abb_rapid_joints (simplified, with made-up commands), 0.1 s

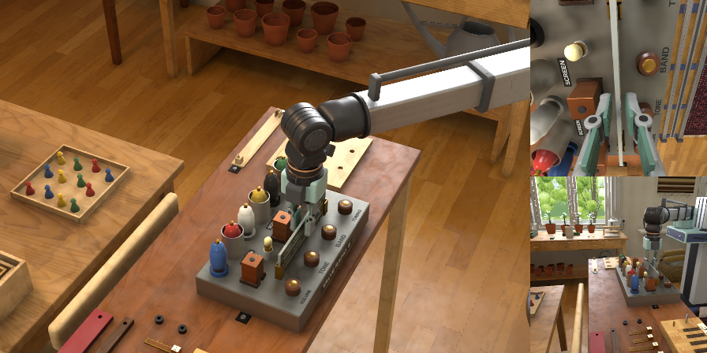R joints -52 93 228 228 0 -92 143, 610 724 102, 1 0 -100, -100 0 -1, 17. Torso joints 637. Base. Camera 142 1767 1204, 35 -67 -65, -89 -46 -1
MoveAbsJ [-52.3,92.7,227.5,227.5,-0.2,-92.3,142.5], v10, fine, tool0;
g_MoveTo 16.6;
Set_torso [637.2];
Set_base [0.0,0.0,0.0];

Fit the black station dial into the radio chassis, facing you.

MoveAbsJ [-52.3,92.8,227.5,227.6,-0.2,-92.4,142.5], v10, fine, tool0;
g_MoveTo 18.8;
Set_base [0.0,0.1,0.0];
